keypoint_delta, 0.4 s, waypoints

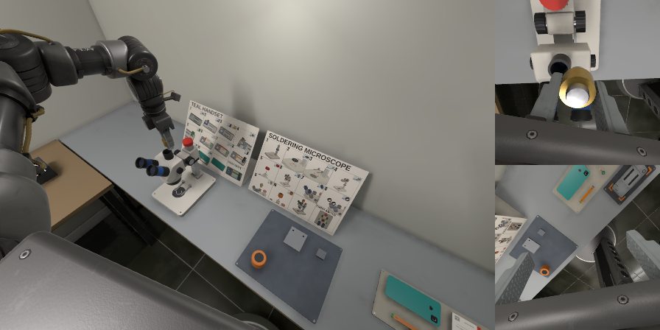R 502 256 99, 0 100 0, 34 0 -94, 110. L -286 488 557, 1 100 1, 65 0 -76, 36. Base. Head 20 48. Camera 1626, 0 74 67, 100 0 0

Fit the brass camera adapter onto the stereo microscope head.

R501501500 L474509511493500509506499494 B500500500
